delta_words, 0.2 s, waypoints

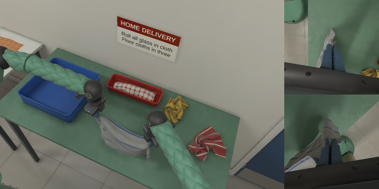R 128 1026 523, 0 100 0, 53 0 -85, 3. L -155 1026 674, 0 100 0, 47 0 88, 3. Camera 2140, 6 78 63, 100 -8 0

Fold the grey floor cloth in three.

R left 1 down 14 near 19 tipaway 0 open 1 L left 1 down 14 near 19 tipaway 0 open 1
